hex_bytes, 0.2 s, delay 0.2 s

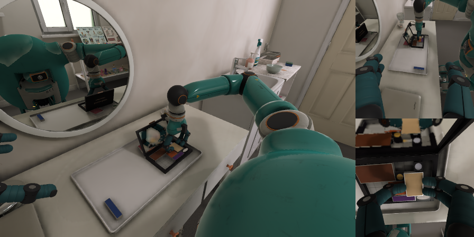R 12 465 526, 1 100 2, 66 -2 75, 29, tips 0 -24 129, 12 21 131, -12 21 131. L -240 211 187, 44 54 72, 82 8 -57, 126, tips 0 75 145, 12 -74 147, -12 -74 147. Base. Camera 1266, 2 52 85, 100 -4 0

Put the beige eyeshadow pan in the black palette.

80180480F800800800E2E8007CD81780082380E80082A814800800800800800800000800800800800800800800800800800800800
